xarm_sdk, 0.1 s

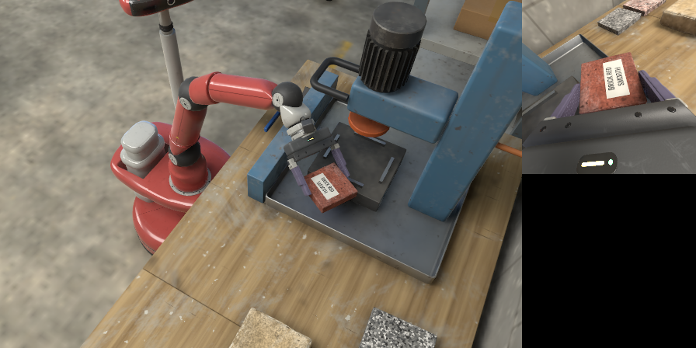R 648 -147 965, 74 -45 -50, -51 -86 0, 100. Camera 821 -764 1849, -29 51 -81, 87 50 1
arm.set_servo_cartesian([648.2, -146.8, 964.9, 179.7, -60.2, -30.7])
arm.set_gripper_position(771)

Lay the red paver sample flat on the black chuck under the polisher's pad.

arm.set_servo_cartesian([652.1, -102.6, 966.1, 179.5, -60.3, -26.2])
arm.set_gripper_position(694)
